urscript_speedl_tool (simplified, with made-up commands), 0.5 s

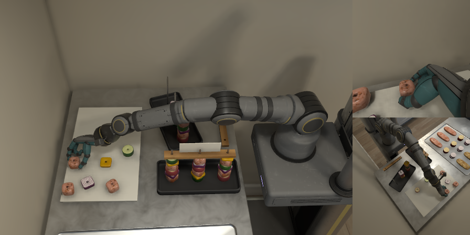R -316 1028 721, -40 73 -55, -81 0 59, 25, tips 13 13 104, 13 63 105, 5 36 62. Base. Camera 1055, 1 75 66, 100 -1 0

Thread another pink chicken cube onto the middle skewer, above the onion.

speedl(in_tool([0.032, -0.004, -0.045, 0.00, 0.00, 0.00]), a=5)
rq_move(235)
set_thumb([0.002, 0.024, -0.004])
set_index([0.004, -0.023, -0.005])
set_middle([0.000, 0.000, -0.006])
set_base([0.000, 0.000, 0.000])
